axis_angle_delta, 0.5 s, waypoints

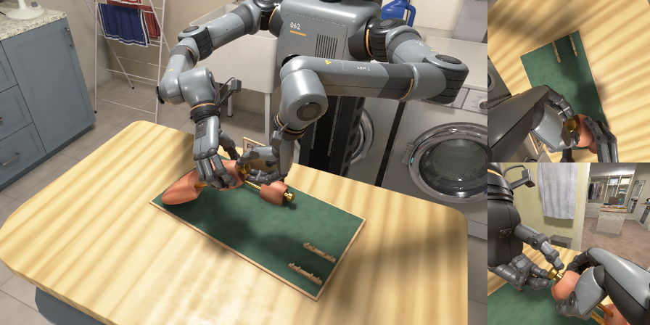R 666 127 164, -18 54 -82, 95 33 1, 48, tips 16 14 123, 26 77 125, 6 80 124, -15 78 121. L 655 165 190, 27 -79 -55, 34 -45 82, 29, tips 17 -24 123, 26 -69 125, 6 -69 124, -13 -40 67. Camera 1146 548 698, -61 -49 -62, -63 78 0

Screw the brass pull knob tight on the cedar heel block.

right position: 0.0 0.0 0.1; rotation: 0.55 0.52 -0.65 0.1; gripper: 3.3; thumb: 0.3 3.0 -0.7; index: 0.0 -1.3 -0.2; middle: 0.0 -1.0 -0.2; ring: -0.1 -0.5 0.0
left position: -0.1 0.0 -0.1; gripper: 1.9; thumb: 0.0 0.0 0.0; index: -0.1 1.1 0.0; middle: 0.0 1.0 0.0; ring: 0.0 0.0 0.0
